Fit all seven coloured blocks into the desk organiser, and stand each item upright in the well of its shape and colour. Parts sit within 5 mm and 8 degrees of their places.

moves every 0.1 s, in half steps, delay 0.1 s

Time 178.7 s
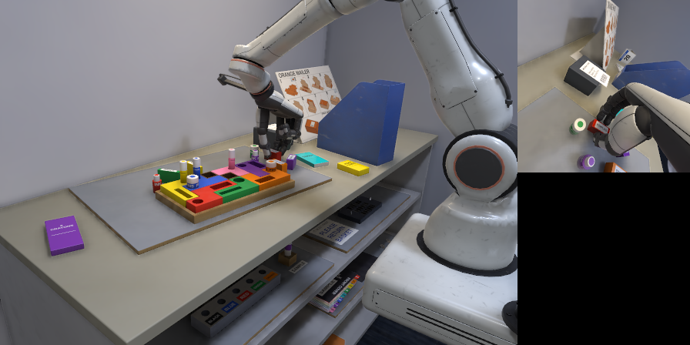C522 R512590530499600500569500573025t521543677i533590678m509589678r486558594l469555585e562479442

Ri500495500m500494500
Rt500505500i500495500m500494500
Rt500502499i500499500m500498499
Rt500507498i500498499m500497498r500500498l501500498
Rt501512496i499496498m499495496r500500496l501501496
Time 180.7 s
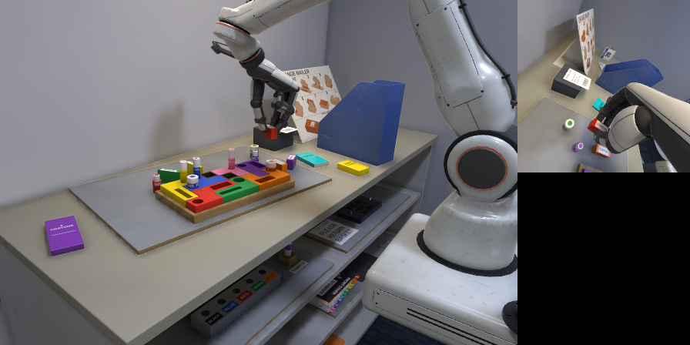C522 R507568519499600501583501555016t522547676i533585678m509584678r485561580l469560572e563477436

R475484445498534499500
R477496447498534499500
R478500445497534500500
R478500445497534500500
R477500447498534499500
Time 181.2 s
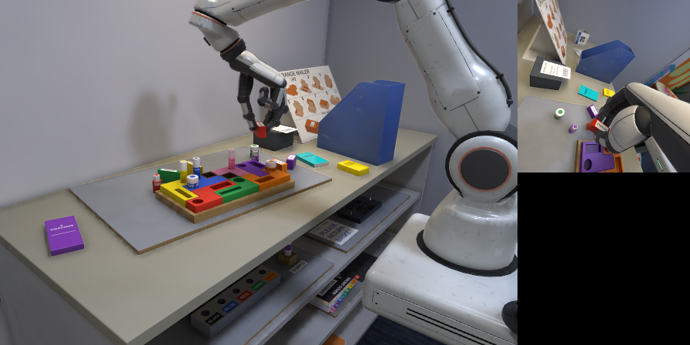C522 R501564505499600501596501526016t522547676i533585678m509584678r485561580l469560572e557480436

R475500445498536499500
R477500447499534502500
R478500445499534502500
R478500445497534500500
R477500447497534500500
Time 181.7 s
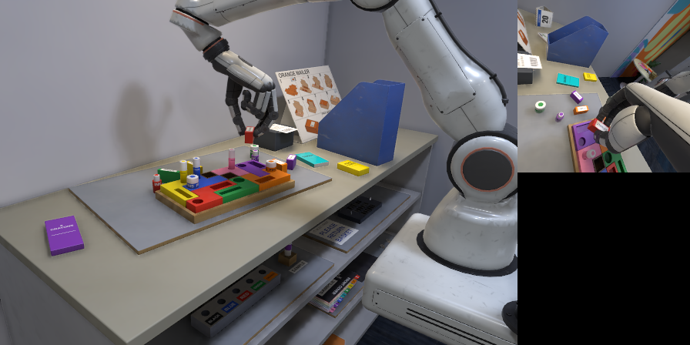C522 R494564490499600501600501494016t522547676i533585678m509584678r485561580l469560572e551484436

R478500448497534500500
R478500445498534499500
R477500447500534500500
R477500447499534502500
R478500448497534500500
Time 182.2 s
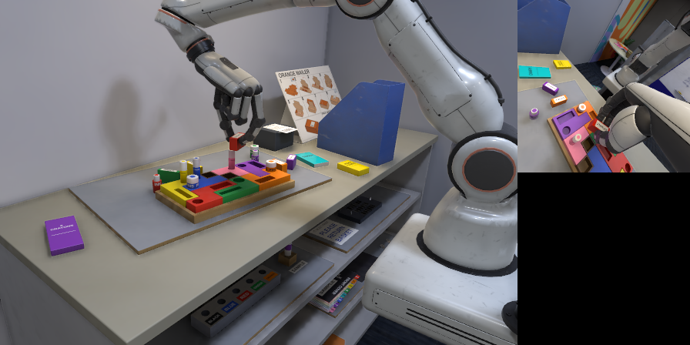C522 R488564476500600502593500463016t522547676i533585678m509584678r485561580l469560572e546487436

R478508448497534500500
R478524448499534502500
R481544451499530502500
R485560459499526502500
R489560470499520502500t500512496
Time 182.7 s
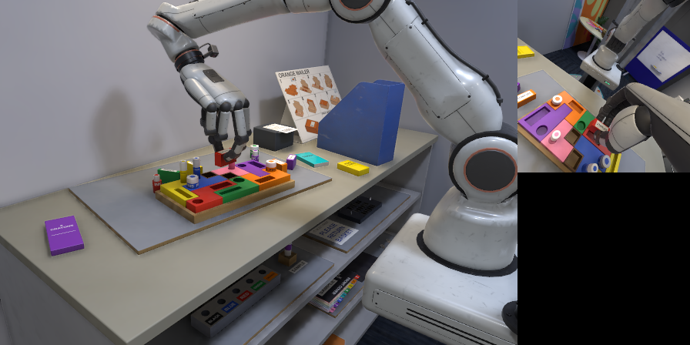C522 R482571462501600501578500437016t522547676i533585678m509584678r485561580l469560572e544489435

R494542485497510503500
R500520494499504504500
hold
R503500500
hold
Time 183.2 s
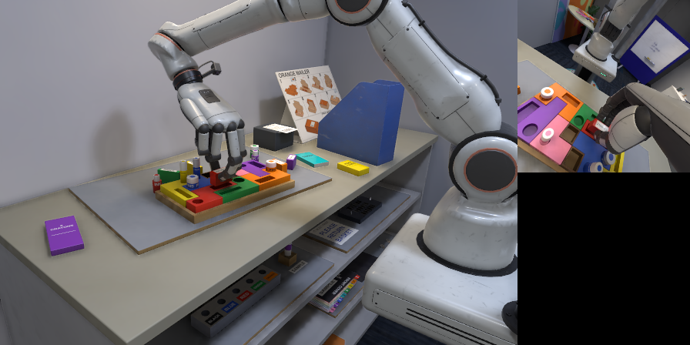C522 R480580458500600501573500431016t521547676i533585678m509584678r485561580l469560572e542490435

hold
hold
R502502501497500500500
R500506503497502500500
R499508504497504500500
R502506501
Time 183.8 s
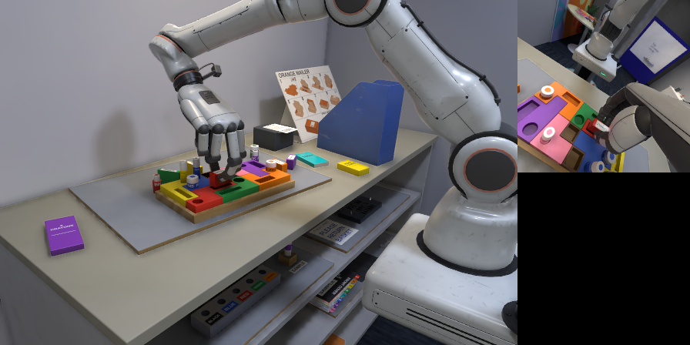C522 R480581459500600499572499431016t521547676i533585678m509584678r485561580l469560572e542490436

R503504500
R503502500
R502504501
R502508501
R503510500
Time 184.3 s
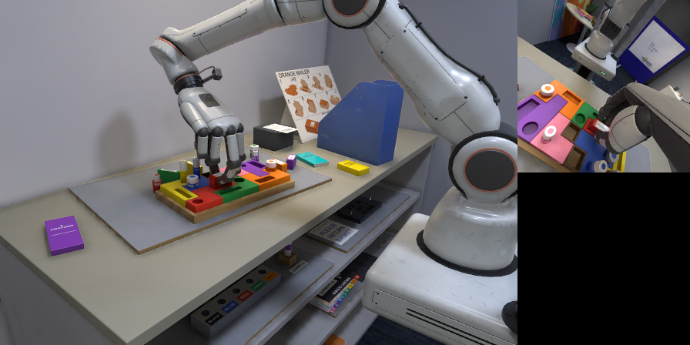C522 R479583459500600499571499430016t521547676i533585678m509584678r485561580l469560572e542491437

R503510500499500502500
hold
R502500501
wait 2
Rt500508498i499496499m500495498
Rt500502500i500499500m500499500
Rt500499500i500501500m500501500
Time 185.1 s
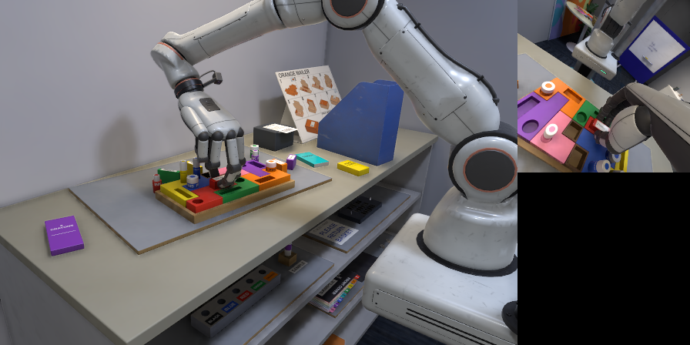C522 R479585459500600498571499430016t521547676i533585678m509584678r485561580l469560572e541491437

Rt500499500i500501500m500501500
Rt500498500i500502500m500502500
Rt500498500i500503500m500502500
Rt500493500i500506500m500508499r500499502l500499502
Rt500492500r500499505l501497504
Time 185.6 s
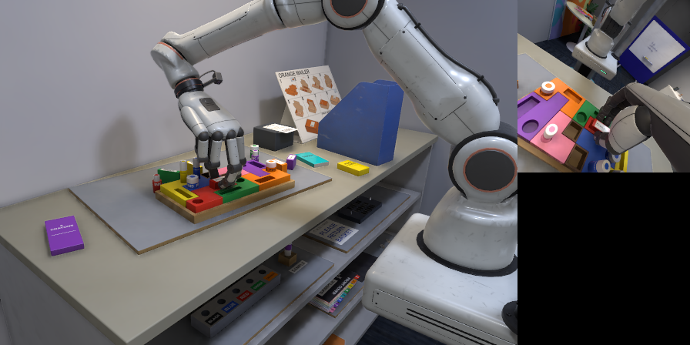C522 R479584459500600498571499430021t521545676i533588678m509587679r485561580l469560572e541491437

Rt500492500r500498505l501497508
Rt500494500m500501500r500498509l501499504
R503496500t501496500l500500502
R503488500r500499507l501500502
R504474501t500502500r500500503
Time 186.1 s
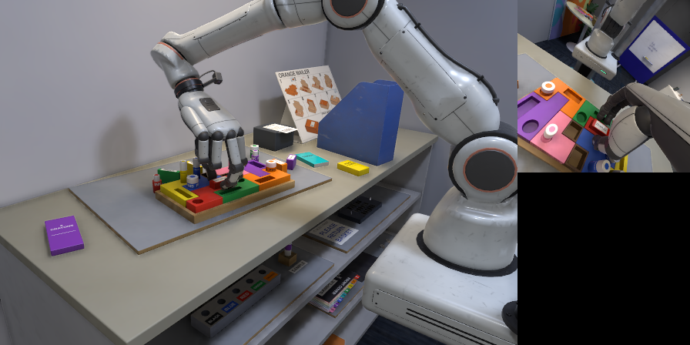C522 R479584459500600498571499430036t521536676i533593678m509594678r486557590l469557579e541491437

R509448508500498500500t500504500r500500503l500500502
R517428520500496500500l500500502
R533434541500490500500l500500502
R549454560501486498500l501500502
R560476571501482498500
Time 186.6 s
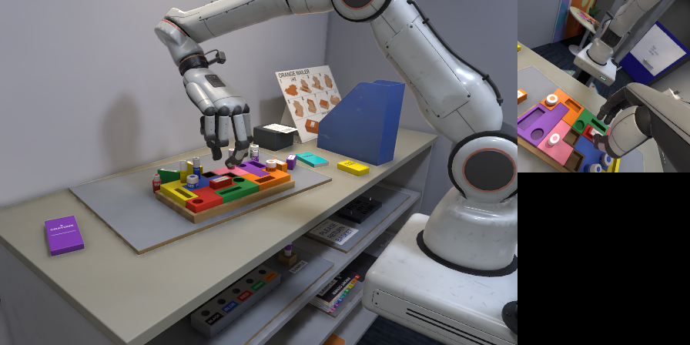C522 R483571463499600498574500433033t522539676i533593678m509593678r486557594l469557582e546488437

R565492578501480498500l501499501
R567500582501480498500
R567500582503480497500l500499501
R567500582503480497500
R568500583503480497500
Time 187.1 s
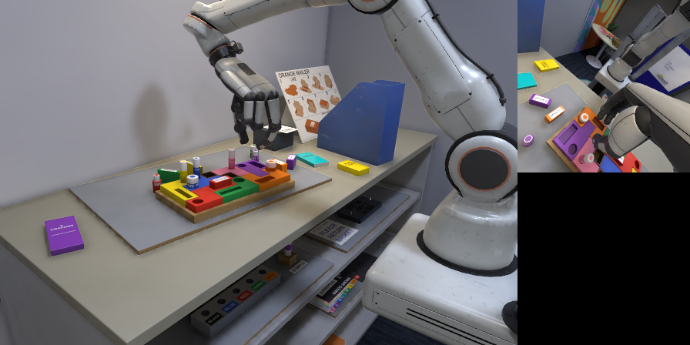C522 R499568484499600499585500447033t522539676i533593678m509593678r486557594l470556584e552484441

R568500583503480500500
R567504579503480500500
R567524579503480500500
R564548577504482498500
R553568565504484498500
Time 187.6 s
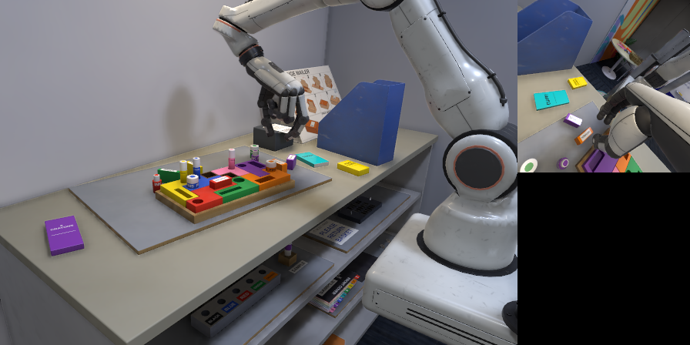C522 R516570506498600499593501463033t522539676i533593678m509593678r486557594l469555584e559483446

R540574546501488498500
R521556525
R511532509503498500500
R504512501
hold
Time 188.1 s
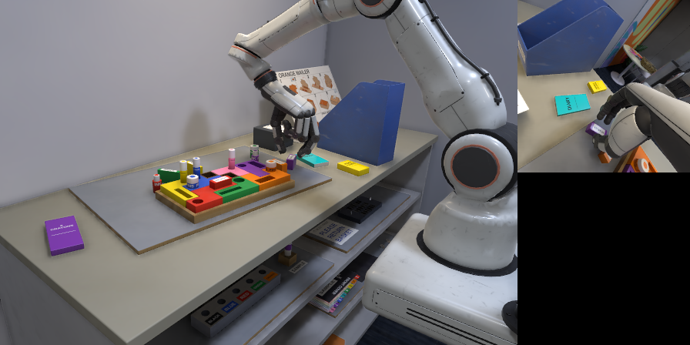C522 R525585517499600500596501471033t522539676i533593678m509593678r486557594l469555584e559486451

R500500500
hold
R501500498
hold
hold
hold
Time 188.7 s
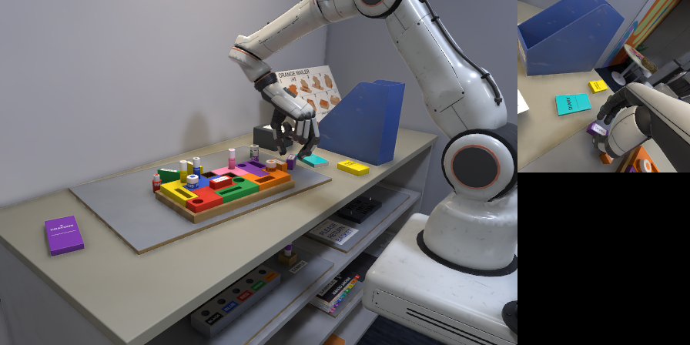C522 R525586518499600501596501472033t522539676i533593678m509593678r486557594l469555584e559486451

hold
R501502498500498500500
R501506498498496499500
R500512497
R501514498
R501514498
R501508498
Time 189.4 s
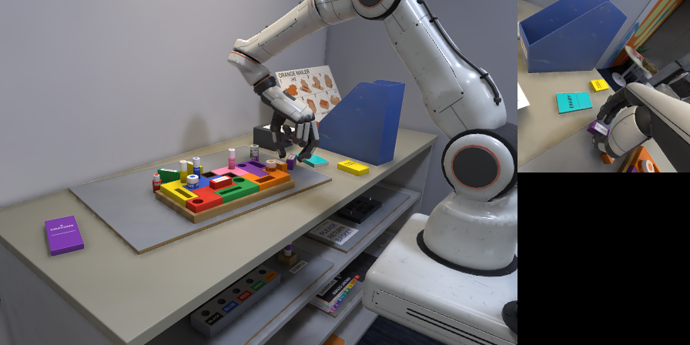C522 R525589517500600500596500473033t522539676i533593678m509593678r486557594l469555584e558487452

R501504498
hold
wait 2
Rt500504500i500495500m500495500
hold
Ri500495500m500495500
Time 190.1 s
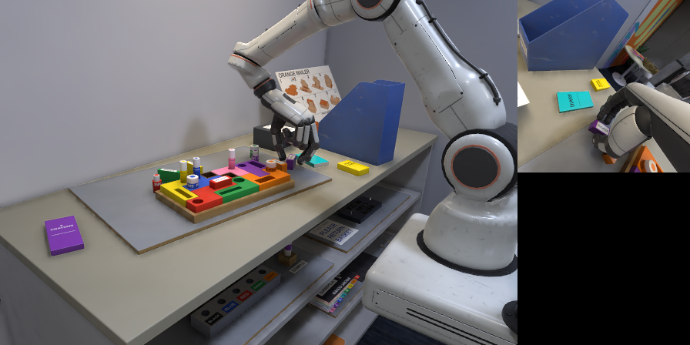C522 R525590517500600500596500473031t522540676i533592678m509592678r486557594l469555584e558487452

Rt500503500i500495500m500495500
Ri500495500m500495500
Rt499503500i500495500m500495500
Rt499503500i500495500m500495500
Rt500501500i500499500m500499500
